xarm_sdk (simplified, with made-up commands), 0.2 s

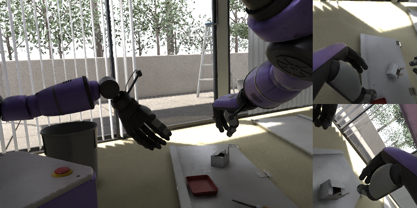R 1074 -271 195, 48 14 -87, 47 79 39, 17, tips 26 60 217, 37 103 220, 7 103 220, -22 104 213, -48 107 191. L 879 -47 199, 17 -78 -60, -68 -54 50, 84, tips 27 -27 218, 37 -137 219, 7 -137 219, -22 -138 213, -48 -141 191. Camera -57 -600 505, 84 53 -15, 53 -85 -6
right.set_servo_cartesian([1074.3, -270.8, 195.4, 156.0, 18.2, 141.5])
right.set_gripper_position(85)
right.move_thumb(26.3, 60.3, 217.2)
right.move_index(36.8, 103.1, 219.8)
right.move_middle(7.3, 103.4, 219.6)
right.move_ring(-21.8, 104.1, 213.0)
right.move_little(-48.4, 107.4, 191.3)
left.set_servo_cartesian([878.8, -47.1, 198.7, 140.4, -38.7, -24.5])
left.set_gripper_position(424)
left.move_thumb(26.6, -27.0, 217.7)
left.move_index(36.5, -136.7, 219.5)
left.move_middle(7.2, -137.4, 219.3)
left.move_ring(-21.7, -137.8, 212.8)
left.move_little(-47.7, -141.1, 191.4)

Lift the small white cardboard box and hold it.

right.set_servo_cartesian([1086.8, -277.5, 179.7, 155.8, 20.8, 144.5])
right.set_gripper_position(86)
right.move_thumb(26.3, 60.2, 217.2)
right.move_index(36.8, 103.3, 219.2)
left.set_servo_cartesian([878.9, -47.2, 198.9, 140.4, -38.7, -24.5])
left.move_thumb(26.6, -27.0, 217.6)
left.move_index(36.5, -136.1, 219.5)
left.move_middle(7.2, -136.8, 219.3)
left.move_ring(-21.7, -137.6, 212.7)
left.move_little(-47.7, -141.0, 191.4)
